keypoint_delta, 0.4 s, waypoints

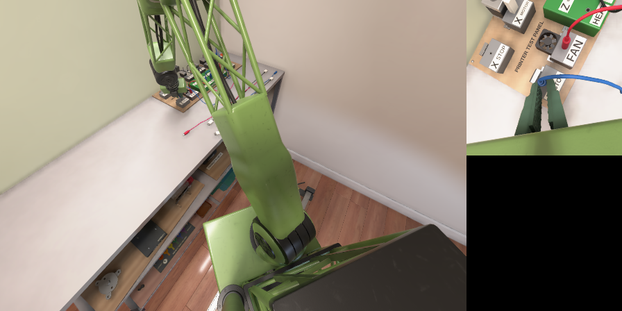R -285 572 780, -5 86 50, 99 0 10, 11. Base. Head -20 55. Camera 632, 0 82 57, 100 0 0

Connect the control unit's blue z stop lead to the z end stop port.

R500514501511499501490499499 B500500500 E500500
